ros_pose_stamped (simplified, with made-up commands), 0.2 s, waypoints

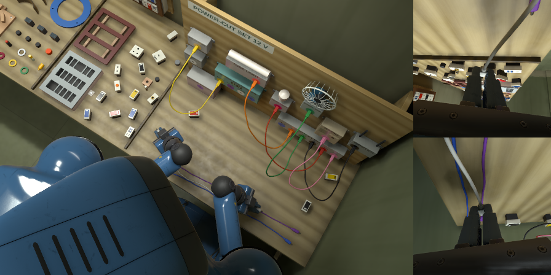R 305 -182 64, 10 -59 -80, 98 21 -4, 10. L 356 269 92, 24 65 -72, -94 35 0, 10. Base. Camera 92 -121 1530, 23 15 -96, 53 -85 -1
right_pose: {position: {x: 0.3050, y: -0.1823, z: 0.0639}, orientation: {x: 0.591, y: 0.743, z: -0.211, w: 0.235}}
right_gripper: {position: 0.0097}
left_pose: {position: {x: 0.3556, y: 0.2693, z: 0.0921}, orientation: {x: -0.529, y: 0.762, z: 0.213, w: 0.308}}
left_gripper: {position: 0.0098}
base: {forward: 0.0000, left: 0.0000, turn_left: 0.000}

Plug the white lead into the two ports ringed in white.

right_pose: {position: {x: 0.3421, y: -0.1474, z: 0.0739}, orientation: {x: 0.526, y: 0.788, z: -0.205, w: 0.245}}
right_gripper: {position: 0.0000}
left_pose: {position: {x: 0.3641, y: 0.2746, z: 0.1321}, orientation: {x: -0.526, y: 0.763, z: 0.214, w: 0.308}}
left_gripper: {position: 0.0000}
base: {forward: 0.0008, left: 0.0000, turn_left: 0.000}
